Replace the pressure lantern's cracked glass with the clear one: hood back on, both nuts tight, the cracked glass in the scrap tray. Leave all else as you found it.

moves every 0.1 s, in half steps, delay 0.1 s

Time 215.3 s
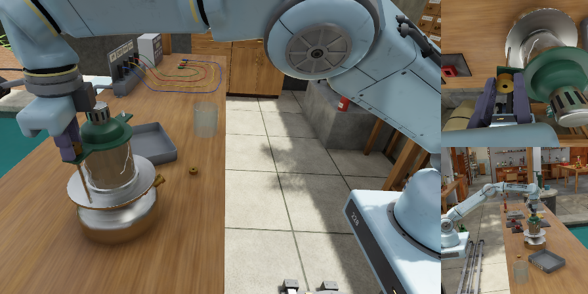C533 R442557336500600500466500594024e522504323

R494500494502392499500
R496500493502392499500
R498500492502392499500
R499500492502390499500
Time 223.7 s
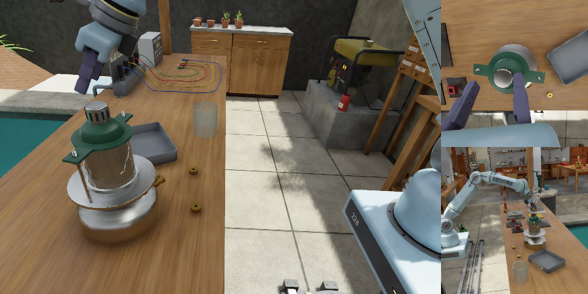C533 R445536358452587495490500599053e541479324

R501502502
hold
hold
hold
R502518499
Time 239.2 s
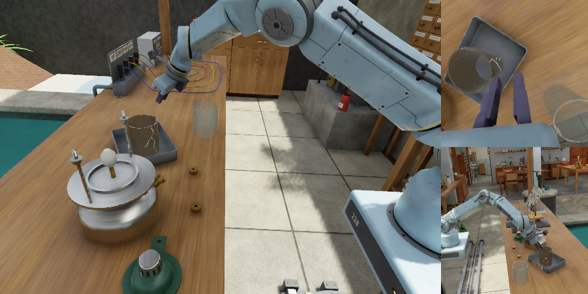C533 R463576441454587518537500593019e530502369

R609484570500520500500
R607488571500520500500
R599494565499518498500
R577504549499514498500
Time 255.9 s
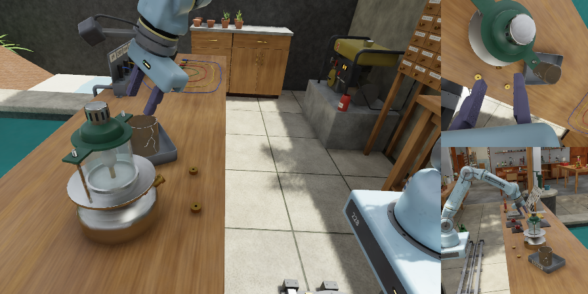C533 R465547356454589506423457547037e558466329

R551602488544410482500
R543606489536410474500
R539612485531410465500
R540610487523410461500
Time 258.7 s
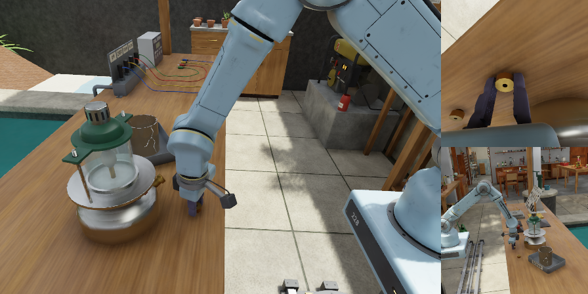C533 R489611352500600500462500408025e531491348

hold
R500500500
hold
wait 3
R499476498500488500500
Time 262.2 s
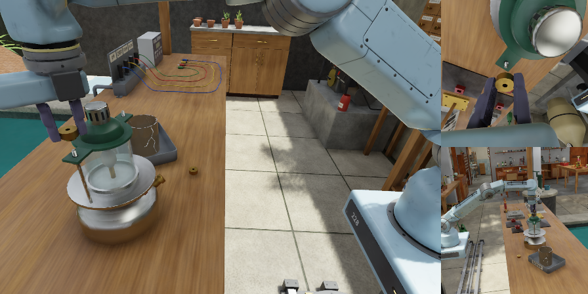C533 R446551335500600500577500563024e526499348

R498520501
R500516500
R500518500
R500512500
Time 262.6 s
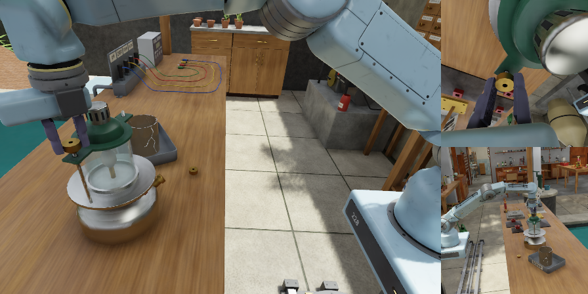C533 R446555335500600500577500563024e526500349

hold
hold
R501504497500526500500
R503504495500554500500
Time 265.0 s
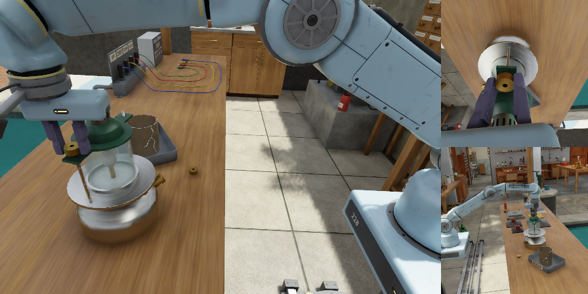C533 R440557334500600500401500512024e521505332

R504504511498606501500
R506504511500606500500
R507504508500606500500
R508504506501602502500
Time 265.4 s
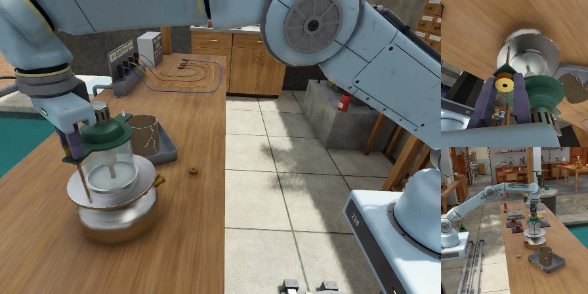C533 R441557336500600500438500579024e522503330

R508504504501586502500
R505504503500568500500
R503504501500540500500
hold
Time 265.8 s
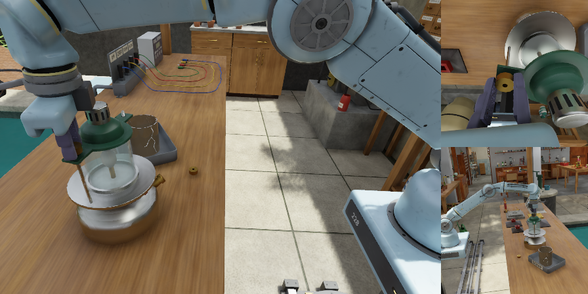C533 R443557336500600500483500599024e523501328

hold
R498504501500500500510
R498504501500500500508
hold
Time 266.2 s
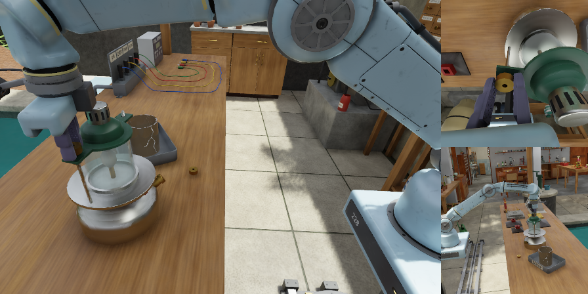C533 R443557337500600500484500599034e523502328

hold
R500500500500496500500
R496500501500476500500
R491498505500450500500
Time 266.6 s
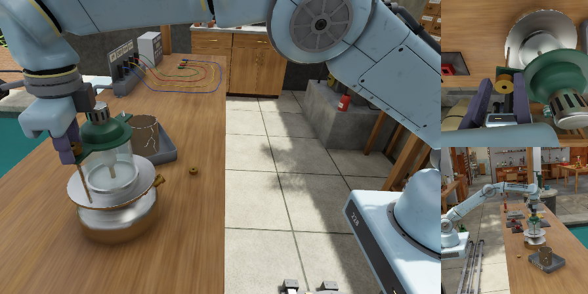C533 R442557337500600500476500597033e523502328

R490498501500422500500
R488500495502404499500
R490500488502398499500
R492500488500396500500
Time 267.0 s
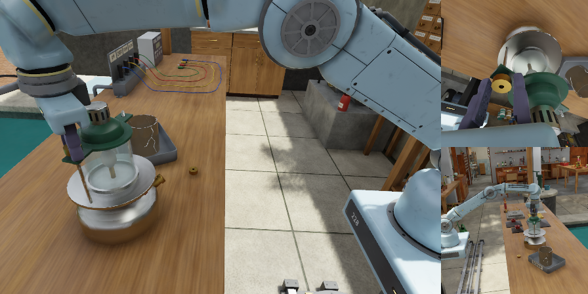C533 R440557336500600500421500562033e521505331

R494500487500396500500
R498500486500396500500
R499502484502394499500e499502511
R501500485502392499500
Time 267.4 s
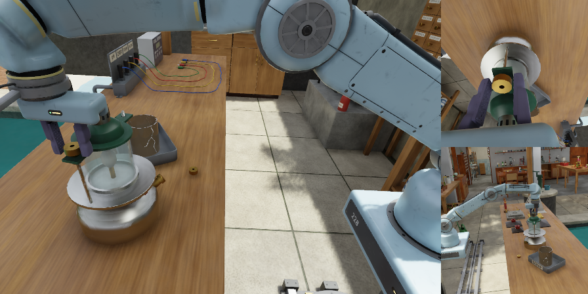C533 R439557332500600500401500487033e521506333

R506500487502390499500
R510500486500390500500
R511498488499390498500
R513500494502392499500
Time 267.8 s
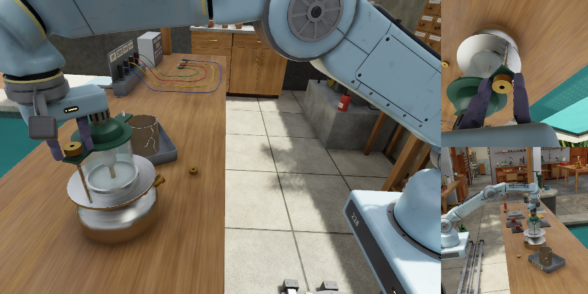C533 R441557330500600500443500418033e522504335

R515500493502390499500
R516498497500390500500
R513500502500390500500
R514500504500390500500
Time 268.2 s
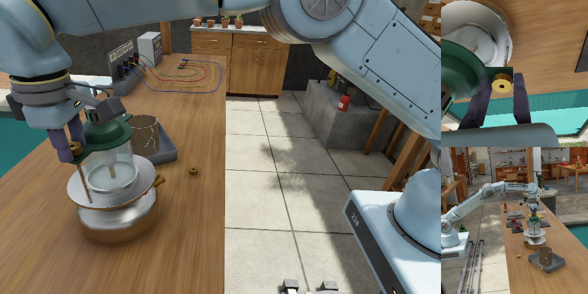C533 R444557329500600500521500402033e525499338

R514500506500390500500
R513502508500392500500
R511500513500394500500e506494532
R506500513502396499500
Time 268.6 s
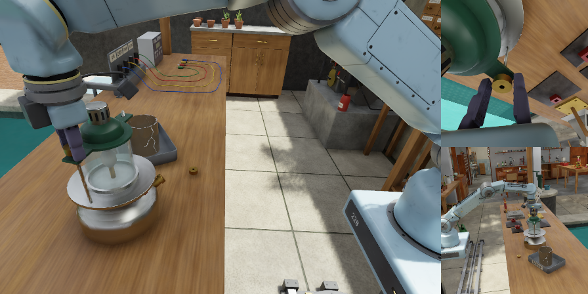C533 R447557331500600500586500449033e527497344

R504502513500400500500
R502500512500400500500
R499498515500402500500
R495500512500404500500
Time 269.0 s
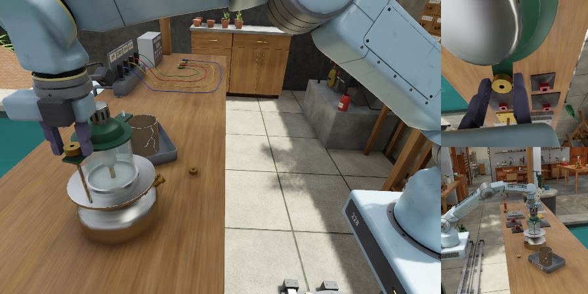C533 R447557333500600500599500512033e527497347

R494502508500416500500
R494500506500436500500
R494500502500466500500
R498500501500488500500
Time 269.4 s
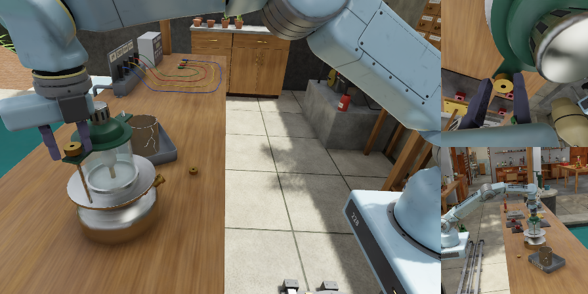C533 R446557335500600500577500563033e526500349

hold
hold
R500500500500502500484
hold
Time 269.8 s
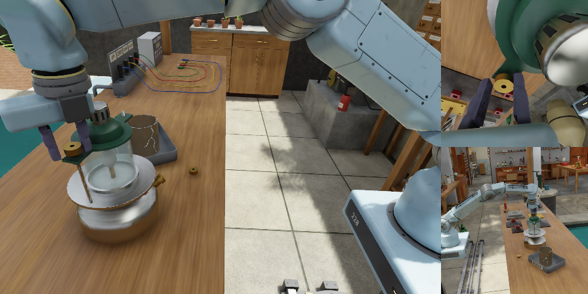C533 R446557335500600500577500564030e526500349

hold
R501500502
hold
hold
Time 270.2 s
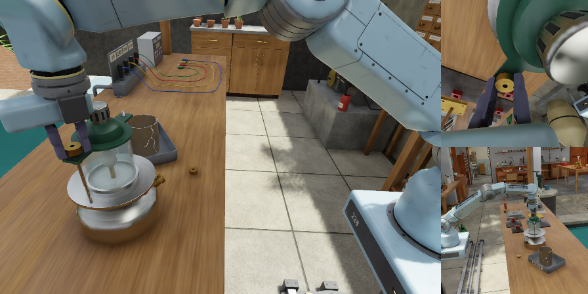C533 R446557335500600500577500564023e526500349

R501500502500504500490
R500500500500526500500
R501498497500552500500
R501498496500576500500
R500498494500592500500e502496493
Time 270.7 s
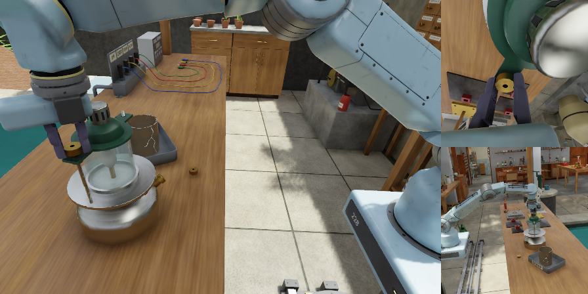C533 R446557334500600500591500542023e526499347

R499498492500600500500
R498498492500602500500
R496498493500604500500
R494498494500604500500
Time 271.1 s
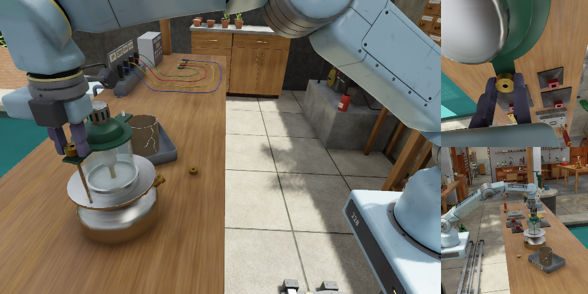C533 R446557332501600500595499470023e526498344

R494498494501606502500
R492498494501608502500
R491498497500606500500
R489498499500606500500
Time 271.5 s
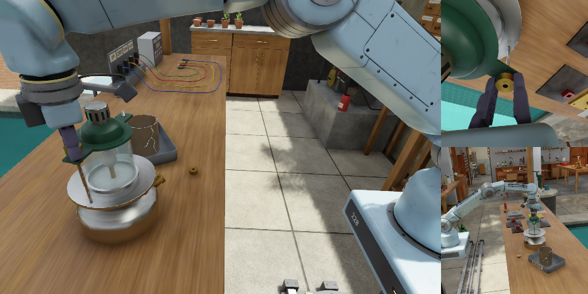C533 R445557330500600500545500411023e525499340

R489498499501608502500
R490498501500610500500
R490498503500610500500
R491498505501608502500e494512494
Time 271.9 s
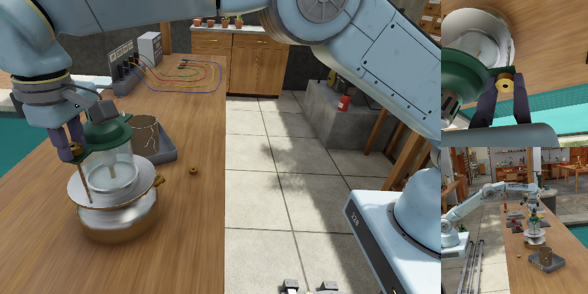C533 R442557330500600500466500406023e523502335

R492498507500610500500e494514494
R492498509498610501500
R495498510499610503500
R497498509500608500500
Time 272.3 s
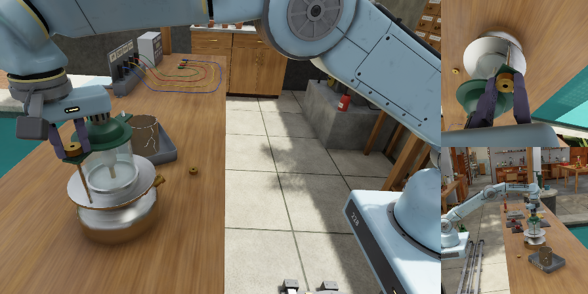C533 R441557332500600500408500462023e522504334

R499498509498606501500
R501498510499606503500
R503498510501606502500
R503498510501604502500
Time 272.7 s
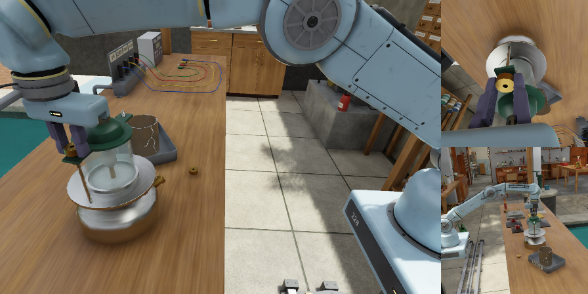C533 R441557334500600500405500531023e522504332

R504498507501604502500
R506498506501600502500
R504498505501584502500
R503498503501568502500
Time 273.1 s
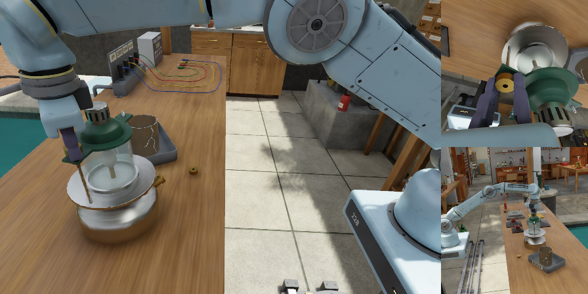C533 R442557336501600500453500588023e523502329

R501498502501538502500
hold
hold
R499498503501500502510
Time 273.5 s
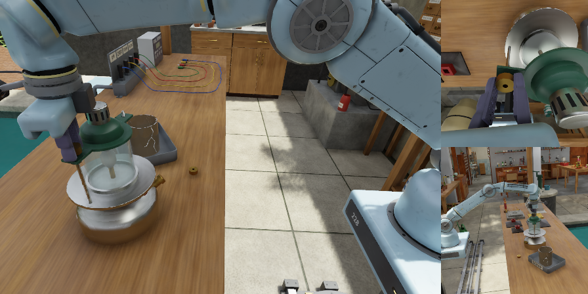C533 R443557336501600500484500599023e523502328

hold
hold
R500502500500498500500
R498502501500494500500
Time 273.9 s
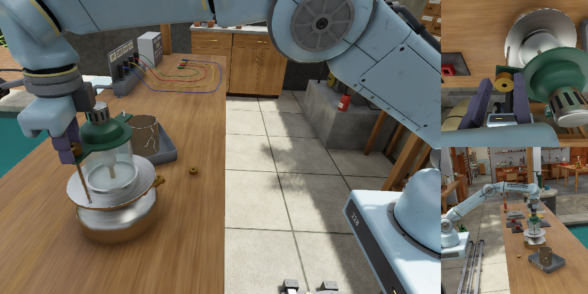C533 R443557336500600500484500599033e523501328

R494500502500474500500
R491500505500450500500
R490500501500424500500
R490500495500406500500
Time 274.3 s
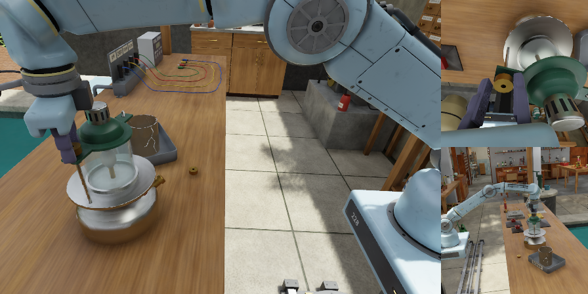C533 R442557337500600500465500594033e523503329

R490500488502398499500
R492500488502396499500
R494502487500394500500
R498500486500396500500
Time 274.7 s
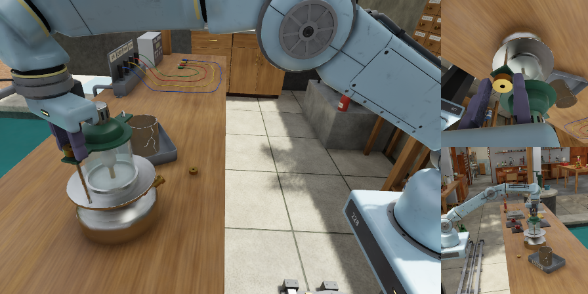C533 R439557335500600500407500536033e521506332

R501500485502392499500e497500511
R503500484502390499500
R505500488500394500500
R508500487499392498500
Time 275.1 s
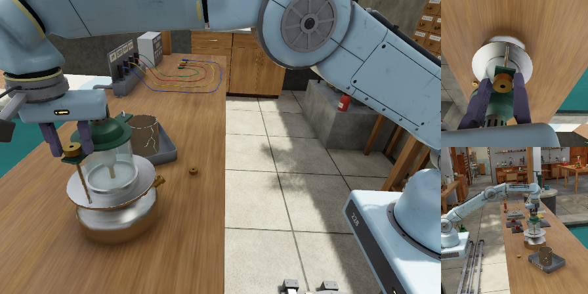C533 R440557332499600500410499457033e521505334

R512500490502392499500
R512500492502392499500
R515498493500390500500
R515500495500390500500
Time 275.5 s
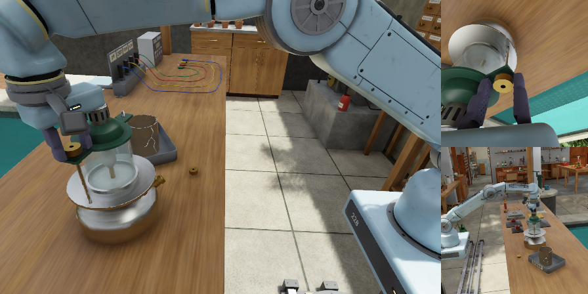C533 R442557329500600500469500405033e523501336

R515500501500392500500
R516500503500392500500
R513502508502390499500
R511500509500392500500
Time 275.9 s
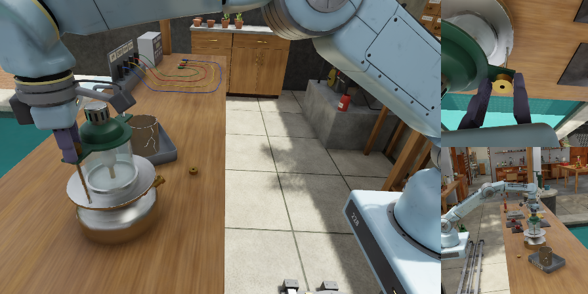C533 R445557330500600500548500412033e526498340

R509498510500394500500e508494531
R508498512500394500500
R505500515500398500500
R502502514500400500500
